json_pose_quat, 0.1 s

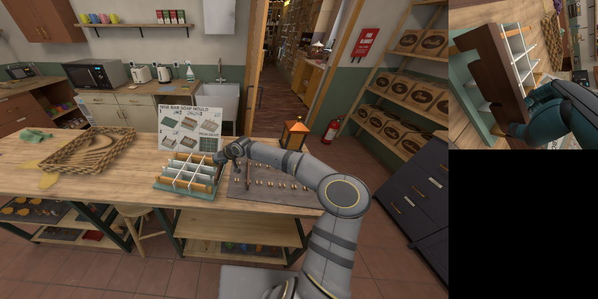R 553 220 134, 46 -12 -88, 16 99 -5, 7, tips 14 30 103, 19 50 103, 4 50 102. Base. Head 5 39. Camera 25 166 645, 78 6 -63, 8 -100 0
{"arm": {"position": [0.553, 0.220, 0.134], "rotation": [0.240, 0.071, 0.967, -0.043], "gripper": 0.007, "thumb": [0.014, 0.030, 0.103], "index": [0.019, 0.050, 0.103], "middle": [0.004, 0.050, 0.102]}, "base": [0.000, 0.000, 0.000], "head": [0.080, 0.680]}

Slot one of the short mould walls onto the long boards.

{"arm": {"position": [0.548, 0.259, 0.128], "rotation": [0.240, 0.076, 0.967, -0.046], "gripper": 0.000, "thumb": [0.014, 0.040, 0.099], "index": [0.019, 0.044, 0.102], "middle": [0.004, 0.046, 0.099]}, "head": [0.077, 0.680]}
